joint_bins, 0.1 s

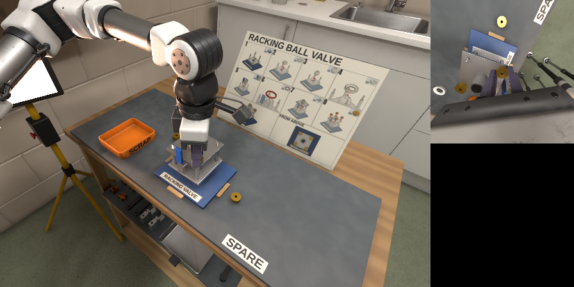R joints -19 110 82 116 68 88 -34, 552 -284 139, 0 -1 -100, -89 -45 0, 25. Torso joints 509. Camera 263 -472 504, 65 33 -69, 49 -87 5

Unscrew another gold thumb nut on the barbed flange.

125 127 125 133 128 129 125 85 128
